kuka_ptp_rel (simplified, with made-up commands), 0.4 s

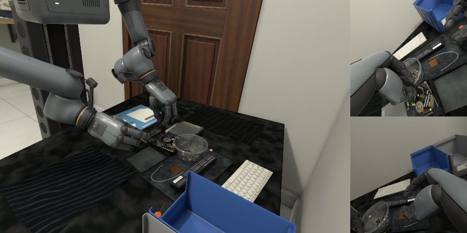R joints 30 61 -70 109 144 28 -9, 518 -94 643, 30 81 -49, 94 -35 0, 8, tips 17 29 123, 25 64 125, 6 44 75, -13 40 67. L joints 12 21 -56 103 -15 -79 67, 483 47 626, 2 8 -100, -100 -9 -3, 7, tips 17 -34 123, 24 -57 124, 6 -59 124, -14 -43 56. Torso joints 526. Base. Camera 883 -468 960, -50 74 -44, 81 59 7

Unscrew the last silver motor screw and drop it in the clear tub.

R: PTP_REL {A1 0.03, A2 0.04, A3 -0.01, A4 0.08, A5 0.07, A6 0.05, A7 -0.05}
R: GRIP(7.8)
L: PTP_REL {A1 9.72, A2 21.20, A3 -4.75, A4 7.41, A5 34.23, A6 29.67, A7 -38.39}
L: GRIP(0.0)
